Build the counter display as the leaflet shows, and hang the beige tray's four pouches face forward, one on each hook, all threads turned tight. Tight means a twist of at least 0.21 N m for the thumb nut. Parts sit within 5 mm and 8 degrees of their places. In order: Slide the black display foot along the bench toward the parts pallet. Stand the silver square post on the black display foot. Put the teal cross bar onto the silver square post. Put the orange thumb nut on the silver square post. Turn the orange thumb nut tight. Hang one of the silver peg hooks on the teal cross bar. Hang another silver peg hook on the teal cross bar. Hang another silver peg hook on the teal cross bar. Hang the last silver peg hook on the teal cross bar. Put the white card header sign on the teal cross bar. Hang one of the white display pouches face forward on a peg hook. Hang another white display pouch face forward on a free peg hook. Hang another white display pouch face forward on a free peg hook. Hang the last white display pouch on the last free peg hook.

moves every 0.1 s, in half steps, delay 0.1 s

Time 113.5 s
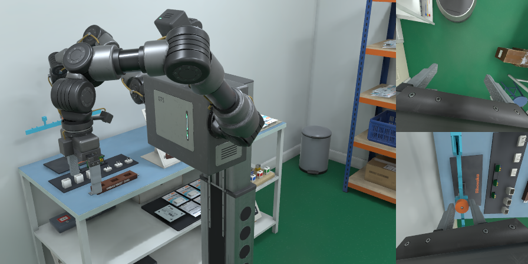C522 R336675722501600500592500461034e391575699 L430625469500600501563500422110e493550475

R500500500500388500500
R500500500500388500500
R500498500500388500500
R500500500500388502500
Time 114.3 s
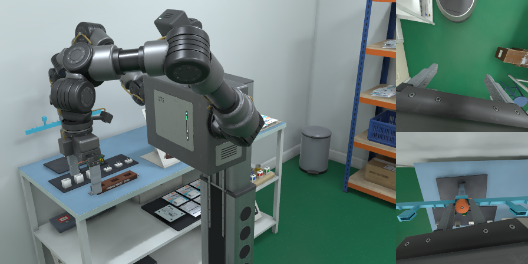C522 R336675722500600500539500592034e385570689 L430625469500600501563500422110e493550475

R500500500500388500500
R500500500500398502500
R500500500500432502500
hold
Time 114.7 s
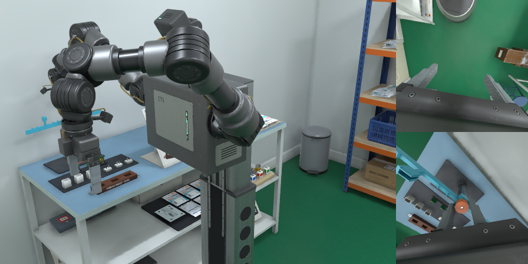C522 R336675722500600500467500594034e382569685 L430625469500600501563500422110e493550475

hold
R500498500498500500465
hold
hold
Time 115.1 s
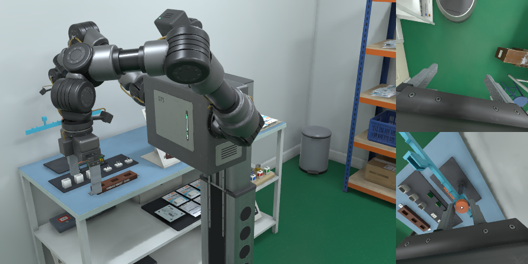C522 R336675722500600500461500592030e382569685 L430625469500600501563500422110e493550475

hold
R502500499500508500500
R500500500500542500500
R500500500500580500500
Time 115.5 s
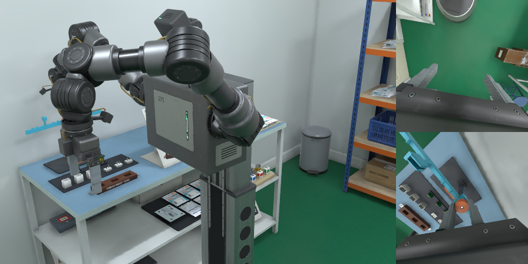C522 R336675722500600500465500594028e382569685 L430625469500600501563500422110e493550475

R500500500500602500500
R502500500500606500500
R502500500500606500500
R500500500500606500500
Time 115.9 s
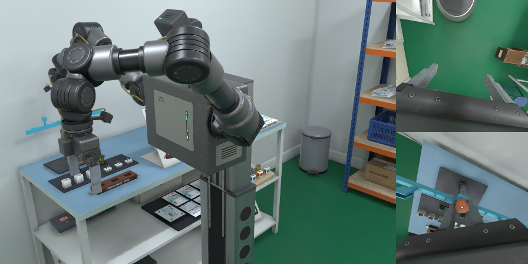C522 R336675722500600500534500594028e386570690 L430625469500600501563500422110e493550475

R500500500500606498500e510510517
R500500500500606498500
R502502500500606500500
R502502499500606500500
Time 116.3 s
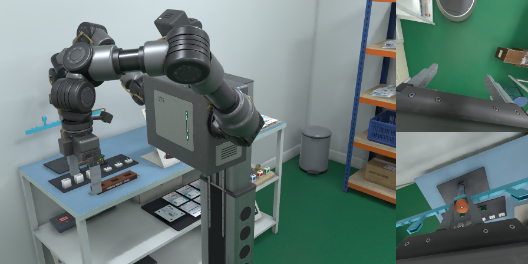C522 R336675722500600500589500546028e389572695 L430625469500600501563500422110e493550475

R502502500500606500500
R500502500499606498500
R500502500499606498500
R500502500500602500500
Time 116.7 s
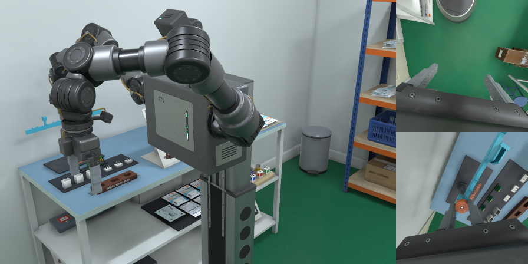C522 R336675722500600500597500474028e391576700 L430625469500600501563500422110e493550475

R502502499500578500500
R500500500498554500500
R500502500498538500500
R500502500498534500500
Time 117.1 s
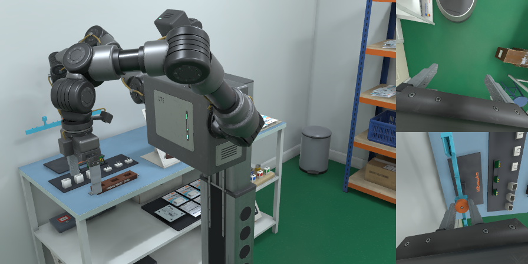C522 R336675722500600500572500430028e392579702 L430625469500600501563500422110e493550475

R500502498500534500500e500502502
R500502498500534500500
R500502500500534500500
R500502500498534500500
